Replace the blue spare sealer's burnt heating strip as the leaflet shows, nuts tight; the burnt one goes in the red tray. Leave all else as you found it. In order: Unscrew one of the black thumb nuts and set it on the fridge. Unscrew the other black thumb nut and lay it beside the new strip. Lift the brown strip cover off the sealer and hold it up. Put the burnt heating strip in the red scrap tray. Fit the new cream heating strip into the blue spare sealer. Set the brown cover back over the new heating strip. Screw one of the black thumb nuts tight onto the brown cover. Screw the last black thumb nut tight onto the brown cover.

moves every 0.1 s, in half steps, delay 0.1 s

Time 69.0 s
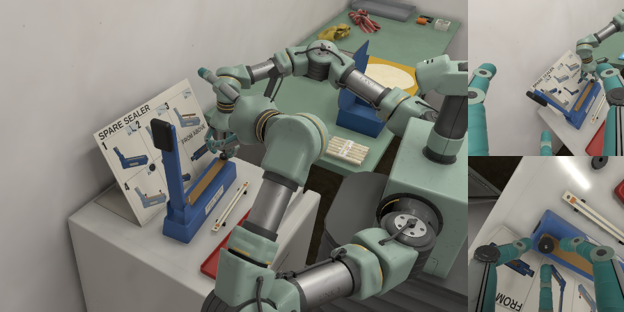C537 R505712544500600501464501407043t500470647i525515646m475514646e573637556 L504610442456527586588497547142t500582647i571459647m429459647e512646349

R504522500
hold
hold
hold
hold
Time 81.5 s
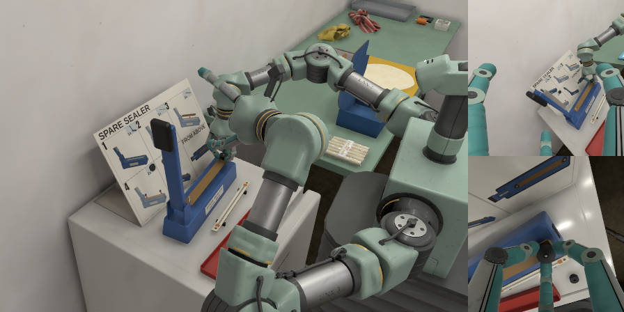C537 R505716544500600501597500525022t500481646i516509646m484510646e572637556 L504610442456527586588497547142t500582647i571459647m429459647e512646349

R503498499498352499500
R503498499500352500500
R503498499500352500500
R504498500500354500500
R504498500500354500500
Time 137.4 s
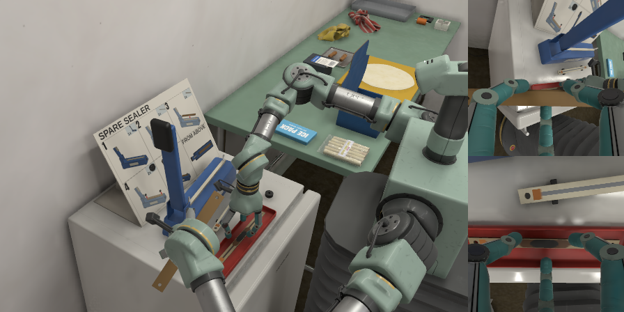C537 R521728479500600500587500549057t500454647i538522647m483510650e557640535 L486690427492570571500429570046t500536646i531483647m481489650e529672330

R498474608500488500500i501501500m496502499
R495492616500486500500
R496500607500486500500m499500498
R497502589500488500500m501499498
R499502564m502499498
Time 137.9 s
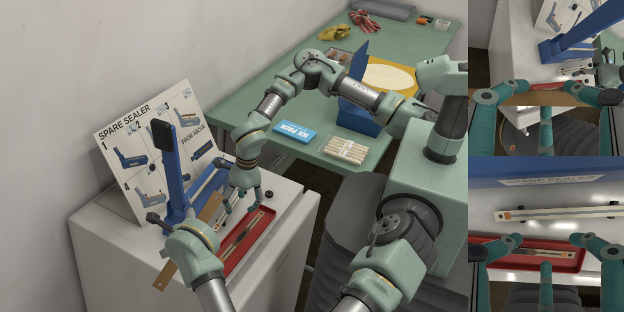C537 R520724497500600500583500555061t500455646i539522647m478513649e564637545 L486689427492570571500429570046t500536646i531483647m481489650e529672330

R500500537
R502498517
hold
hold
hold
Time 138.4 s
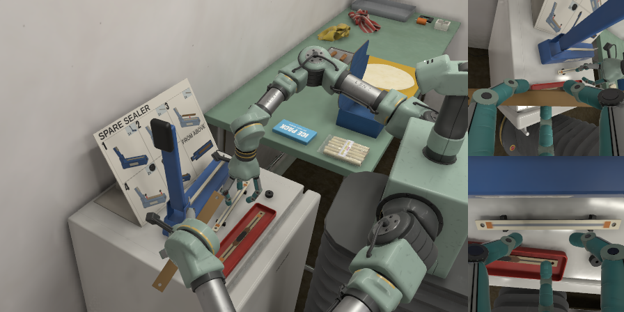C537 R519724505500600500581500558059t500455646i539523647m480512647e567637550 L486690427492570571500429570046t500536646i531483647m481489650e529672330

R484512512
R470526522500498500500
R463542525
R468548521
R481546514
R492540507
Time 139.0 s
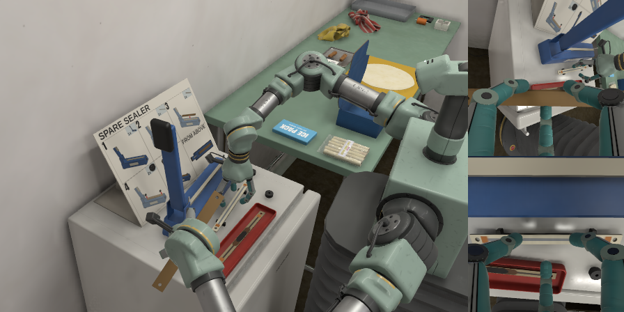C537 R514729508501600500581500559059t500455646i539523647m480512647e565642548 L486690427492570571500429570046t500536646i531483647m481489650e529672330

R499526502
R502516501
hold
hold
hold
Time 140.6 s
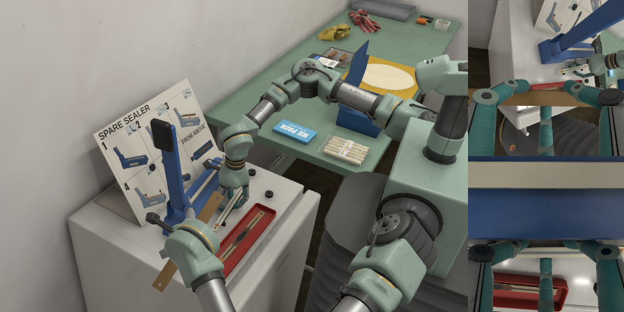C537 R513735509500600500581500559041t500464647i532518647m489506648e564646548 L486689427492570571500429570046t500536646i531483647m481489650e529672330

Rt500501500i496501499
Rt500502500i495501499
Ri494502499
Rt500503500i494503499
hold
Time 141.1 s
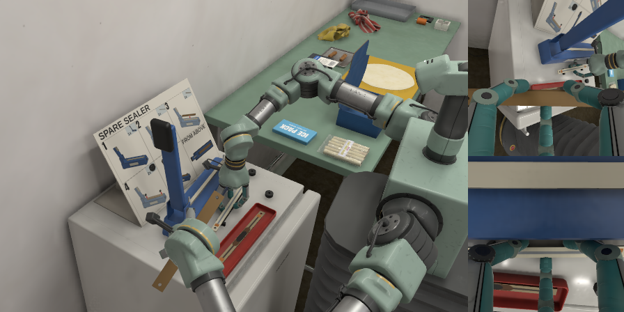C537 R513735509500600500581500559040t500464647i531518646m489506648e564646548 L486689427492570571500429570046t500536646i531483647m481489650e529672330

hold
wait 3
R502494501
R502490501
R502484501
R504480500
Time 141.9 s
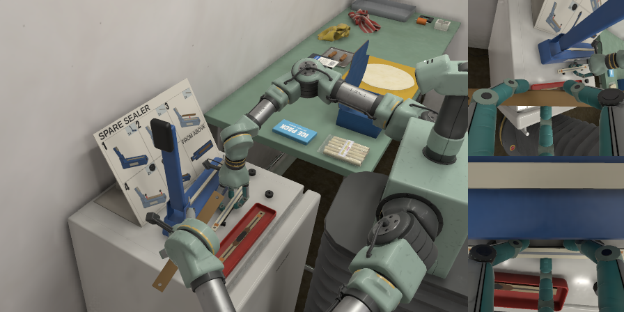C537 R513735509500600500581500559040t500465647i530519646m488507648e564645548 L486690427492570571500429570046t500536646i531483647m481489650e529672330

R504472500
R504466500
R502472501
hold
hold
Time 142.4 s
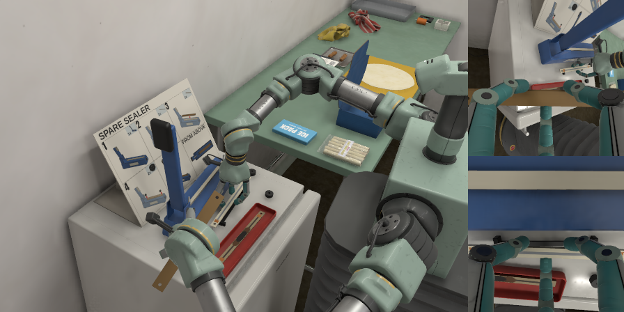C537 R513730509500600500581500559040t500465647i530519646m488507648e565642548 L486689427492570571500429570046t500536646i531483647m481489650e529672330

hold
hold
R504472500
R504446500
R502410501
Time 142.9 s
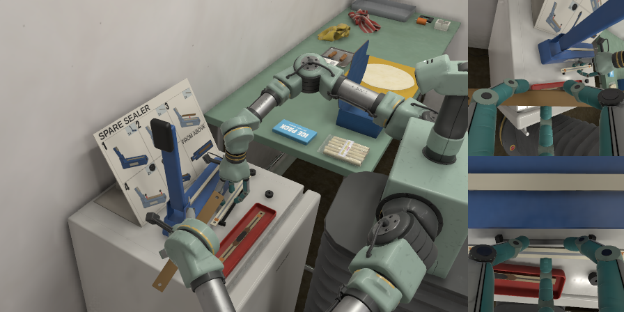C537 R513727509500600500581500559040t500465647i530519646m488507648e565640548 L486690427492570571500429570046t500536646i531483647m481489650e529672330

R493392505
R466396516498498499500
R437414527496498498500
R418444537496498495500
R413470539496498495500
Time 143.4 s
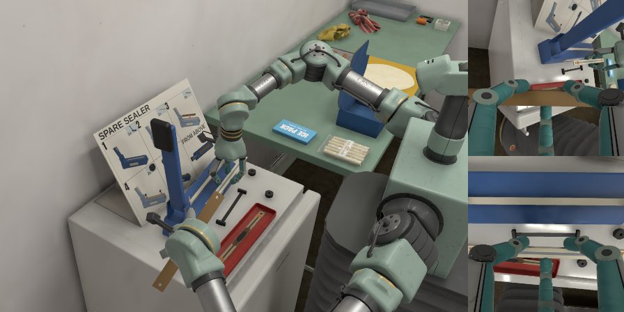C537 R507711512501600499580500559040t500465647i530519646m488507648e566632547 L487689427492570571500429570046t500536646i531483647m481489650e529672330

R423492536
R442504527496498498500
R464512516
R484516509
R495514504
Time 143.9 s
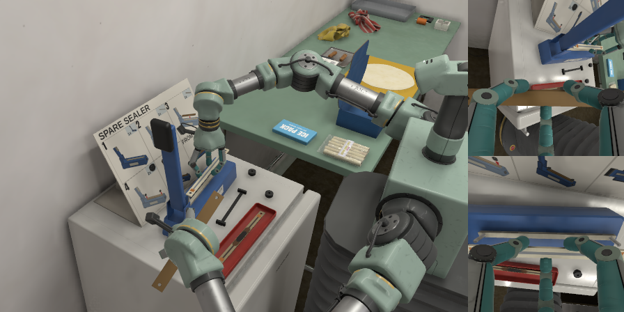C537 R494711517503600497580499560040t500465647i530519646m488507648e559637538 L486690427492570571500429570046t500536646i531483647m481489650e529672330

hold
hold
hold
hold
R504502502
R505504503
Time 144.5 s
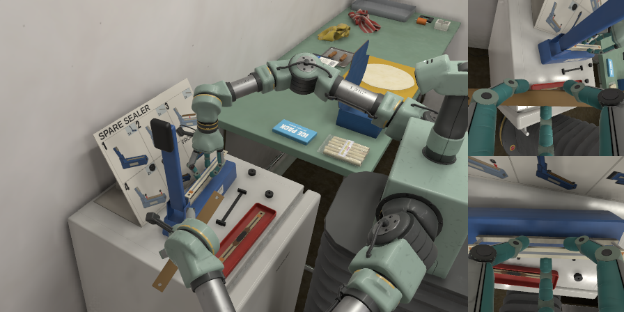C537 R494712517503600497580499560040t500465647i530519646m488507648e559637538 L486690427492570571500429570046t500536646i531483647m481489650e529672330

R505506503
R505504503
R504504500
R504504500
R504504500
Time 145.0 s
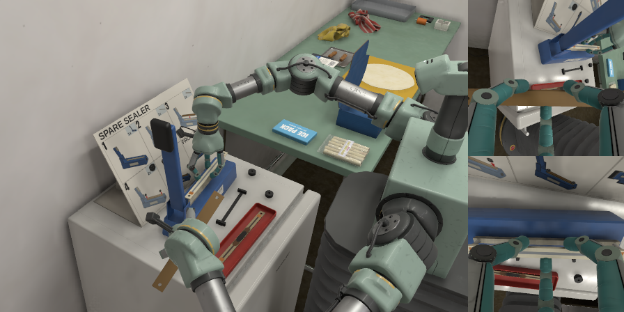C537 R494714518503600497580500560040t500465647i530519646m488507648e559638538 L486690427492570571500429570046t500536646i531483647m481489650e529672330

R504504500
hold
hold
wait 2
R504502502
R504508502
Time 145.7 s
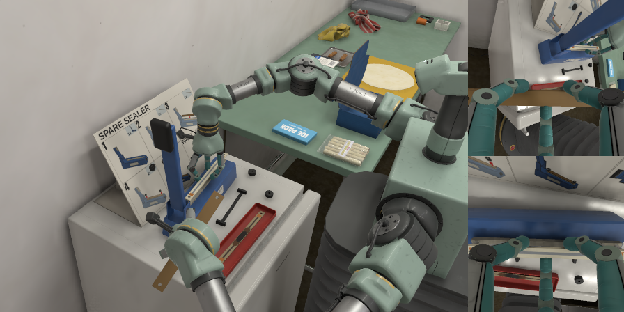C537 R494714518503600497580499560040t500465647i530519646m488507648e559639538 L486689427492570571500429570046t500536646i531483647m481489650e529672330

R504514502
R503516499
R503518499
R503516499
R504514500
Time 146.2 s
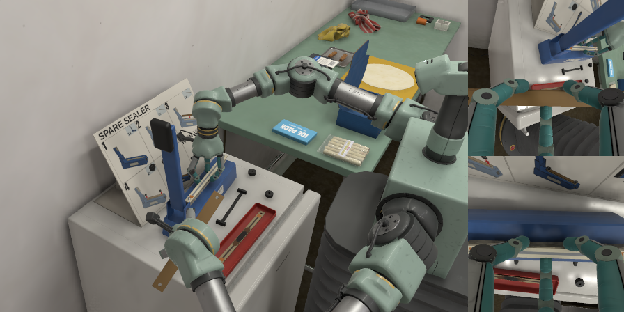C537 R494717518503600497580499560040t500465647i530519646m488507648e558641538 L486690427492570571500429570046t500536646i531483647m481489650e529672330

R504510500
hold
hold
hold
hold
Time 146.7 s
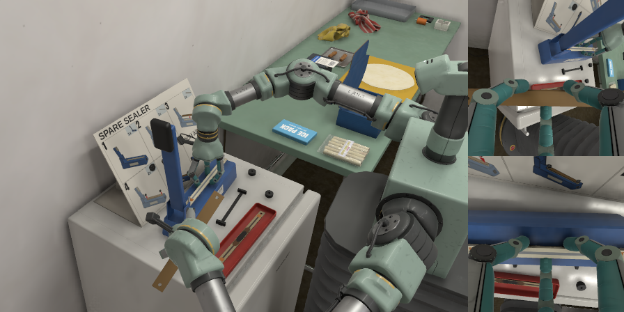C537 R494720518503600497580499560040t500465647i530519646m488507648e558642538 L486689427492570571500429570046t500536646i531483647m481489650e529672330

Rt500489500i507504500m496502500
hold
Rt500489500i508505501m496502500
Rt500493499i508504500m496502499
Rt500498499i506502500m496503499
R504498502t500501500i506501500m497502500
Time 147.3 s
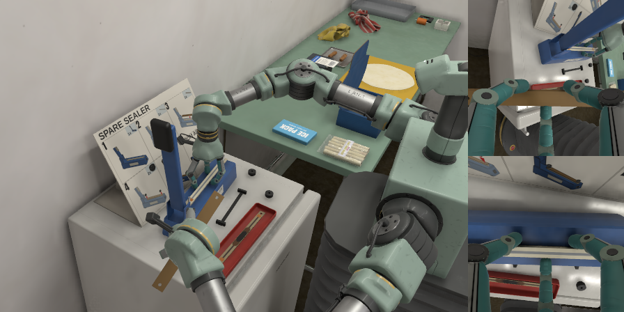C537 R494719518503600497580499560059t500452647i538524646m484509648e558642538 L486689427492570571500429570046t500536646i531483647m481489650e529672330

Ri501499500
Ri498499500
Rt500501500i494498500
Ri492497500
Ri492497500
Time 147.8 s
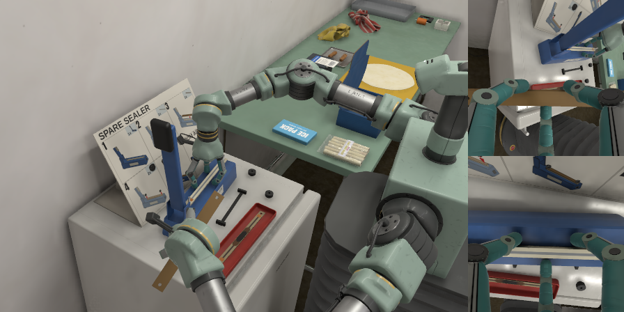C537 R494720518503600497580499560058t500454647i537523646m481511648e558642538 L486689427492570571500429570046t500536646i531483647m481489650e529672330

hold
Ri499500500
Ri504501500
R504494500i506502500 L507496504
R504482500i507502500 L519498524489500496500
R505462503i506502500 L533498548478500490500
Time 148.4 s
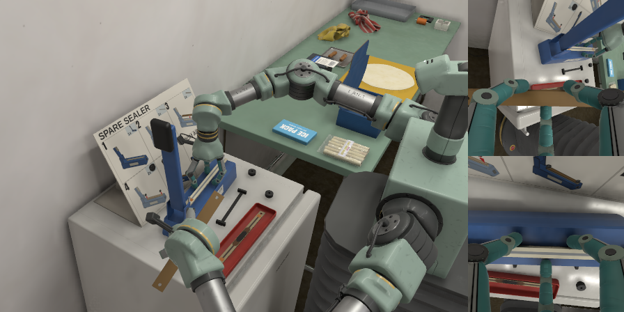C537 R494719518503600497580499560057t500454647i536522646m481511648e558642538 L487689427492570571500429570046t500536646i531483647m481489650e529672331

R509436509500498504500i502501500m499500499 L547498572467502484500
R516416520500494509500t500501500i500499500 L555498587460500481500
R534418546499488518500i499499500m499501499 L562498595457500479500
R553428570500480525500 L564498599454500479500
R568448588501476532500 L565502606452500480500
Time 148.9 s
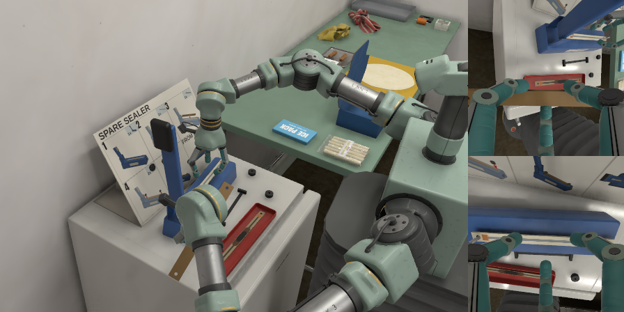C537 R496707521498600497577504563059t500455647i539523646m481511647e566632546 L496691440501584554493446584046t500536646i531483647m481489650e512672352

R574460593500474537500 L563506614451500485500
R573472591499474538500 L559512626451498489500
R571480582498474540500 L552520634455498494500e448462695
R567486573498474540500 L543528638461498501500e466470698
R565490568496476541500 L534534642467500507500
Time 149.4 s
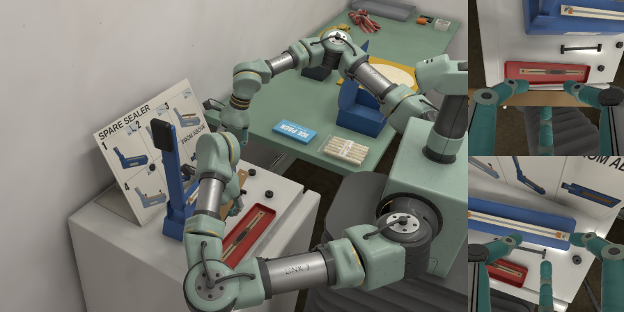C537 R508701538474596495563521575060t500455647i539523646m480512647e591630569 L507694463509596525489476596046t500536646i531483647m481489650e499664387

R561492563496476541500 L525536642472500510500
R559494560496476541500 L517538644474500511500
R558496557496478541500 L503538641478500511500
R556498556496478541500 L487538639481500510500
R557498554497480542500 L463534633486500508500
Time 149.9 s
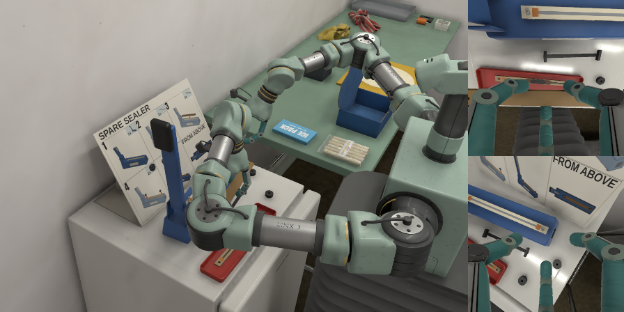C537 R519700550450586487542537583060t500455647i539523646m480512647e617639582 L510701490504600506490494599046t500536646i531483647m481489650e502659421

R555498553499480543500 L447532626490500506500
R553498549501482539500 L435524606493500501500
R548498545500484537500 L433520589495500497500
R538496535501488530500 L436514567494498494500
R525498521 L443514551495498493500
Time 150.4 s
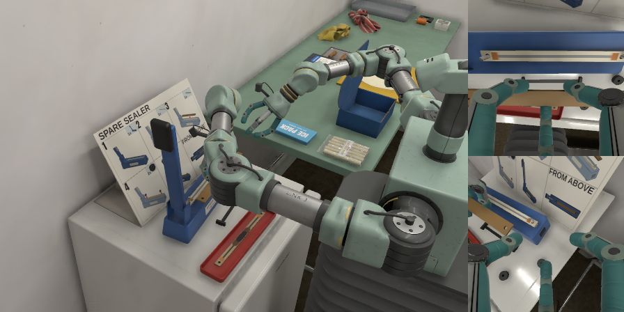C537 R529700560432570479520545587060t500455647i539523646m480512647e639649585 L500707512502600498490502599046t500536646i531483647m481489650e513654446

R513496509 L456514535
L470518518499500497500
L485520506
hold
R500496496
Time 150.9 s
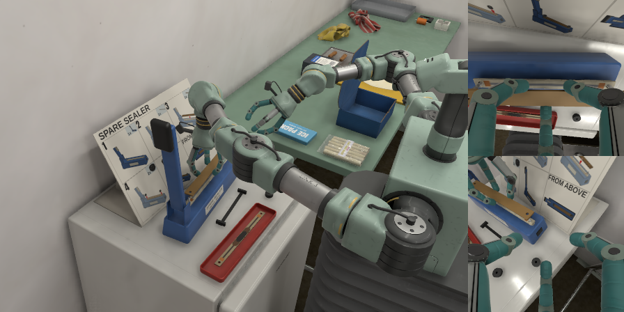C537 R531700563428566478515546587060t500455647i539523646m480512647e642650585 L493711519506600495489505599046t500536646i531483647m481489650e522654458

hold
L503498495
hold
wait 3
R501498494 L503496490
R499498493 L502498488
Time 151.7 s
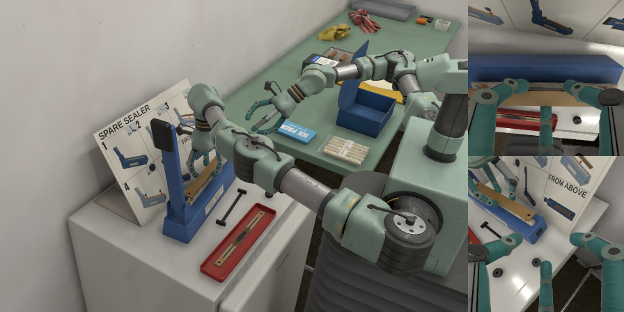C537 R531700563428566478516546587060t500455647i539523646m480512647e642650585 L493712519505600496489505599046t500536646i531483647m481489650e522654458

hold
R499496493 L503498490
hold
hold
hold
L506498494502500501500
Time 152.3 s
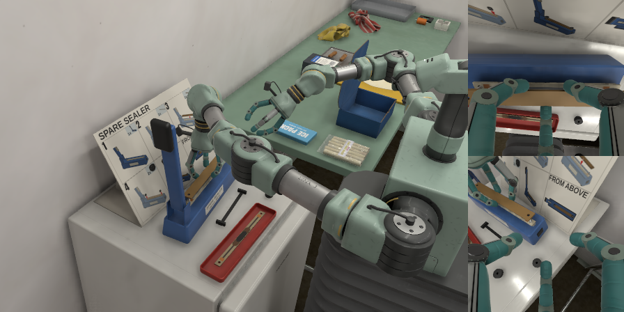C537 R530700562428566478516546587060t500455647i539523646m480512647e642650585 L493712518505600496489505599046t500536646i531483647m481489650e521654457

L507498492503498504500
hold
hold
L503498495502500501500
hold
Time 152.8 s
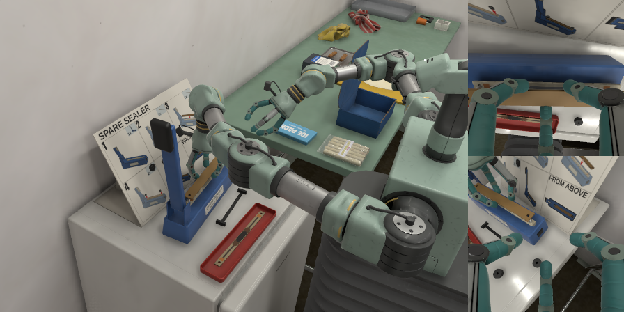C537 R530699562428566478516546587060t500455647i539523646m480512647e642650585 L493712518504600497488504599046t500536646i531483647m481489650e519655454

R502498496
L503496495
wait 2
L503498495
L503500495
hold
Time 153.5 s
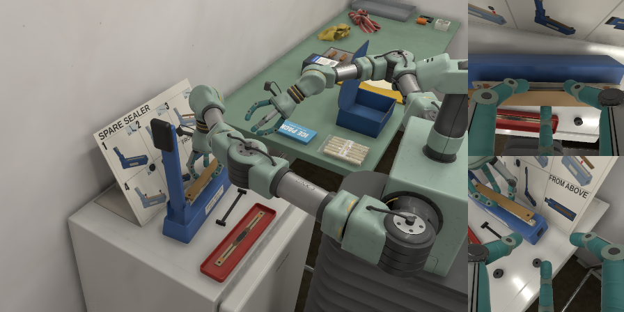C537 R530700562428566478516546587060t500455647i539523646m480512647e642650585 L493712518504600497489503599046t500536646i531483647m481489650e519655454

L503502495
L503502495
L503504495
L503504495
L503504495
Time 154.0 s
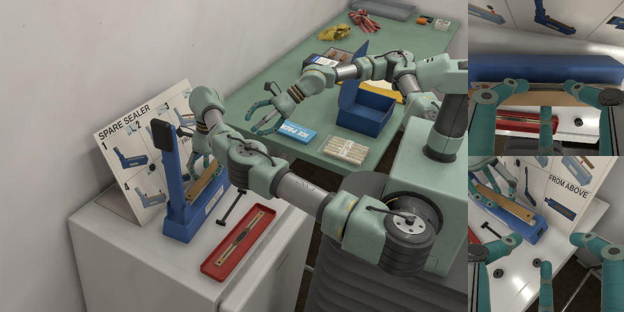C537 R530700562428566478516546587060t500455647i539523646m480512647e642650585 L493713518504600497488503599046t500536646i531483647m481489650e519656454

hold
hold
hold
hold
L502494496
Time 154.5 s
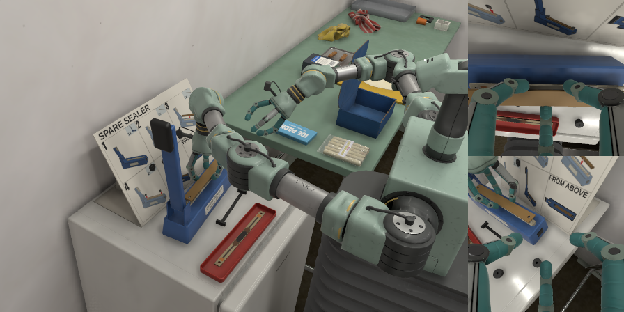C537 R530700562428566478516546587060t500455647i539523646m480512647e642650585 L493714518504600497489504599046t500536646i531483647m481489650e519656454

L502490496
L502484496
L505482496
hold
hold
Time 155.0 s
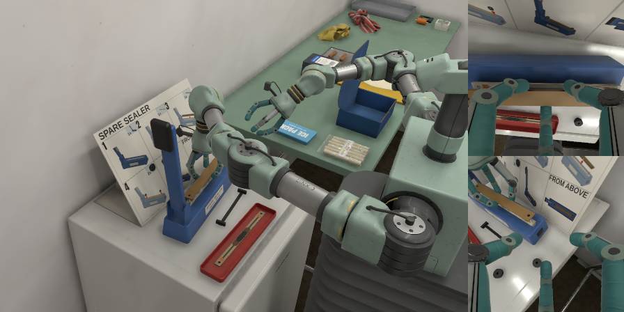C537 R530700562428566478516546587060t500455647i539523646m480512647e642650585 L493712518504600497489503599046t500536646i531483647m481489650e519655454

L503494495
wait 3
L503500495
L501504494
hold
L501504494
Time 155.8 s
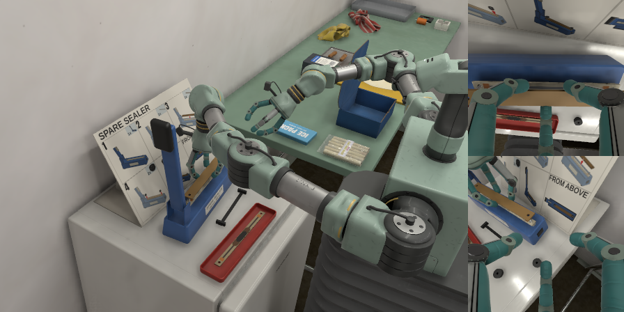C537 R530700562428566478516546587060t500455647i539523646m480512647e642650585 L493712518504600497489503599046t500536646i531483647m481489650e519655454

L503504495
L503504495
L503504495
L502504496
hold
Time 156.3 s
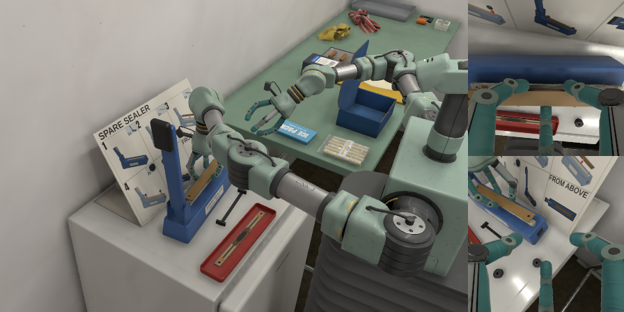C537 R530700562428566478516546587060t500455647i539523646m480512647e642650585 L493713518504600497488503599046t500536646i531483647m481489650e519656454

hold
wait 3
L505500496
L505504496
L503510495
L503514495
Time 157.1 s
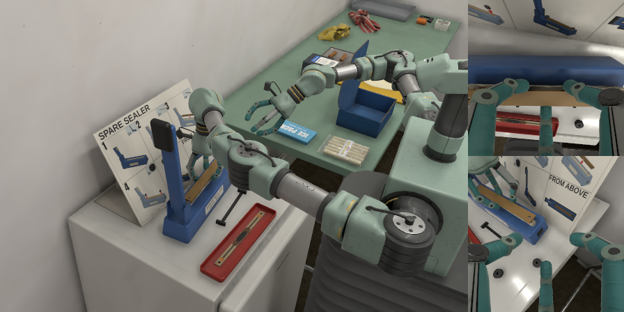C537 R530700562428566478516546587060t500455647i539523646m480512647e642650585 L493715518504600497489503599046t500536646i531483647m481489650e519657454

L503514495
L503514495
L503510495
L503508495
hold
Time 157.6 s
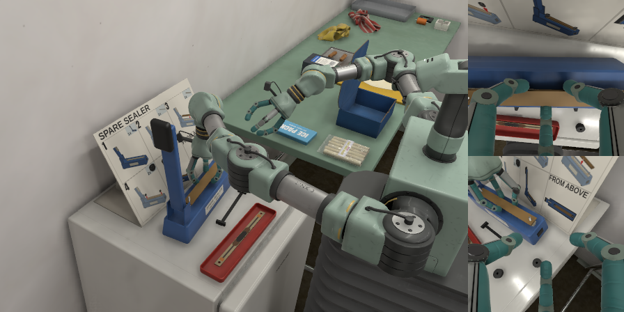C537 R530700562428566478516546587060t500455647i539523646m480512647e642650585 L493718518504600497488503599046t500536646i531483647m481489650e519658454

hold
hold
hold
Rt500509500i493496500m494503500 Lt500500501i500499500m504503499
Rt500512500i490494500 Lt500499500i499500500m501500500
Rt500512500i490494500 Lt500501500i501499500m499499500
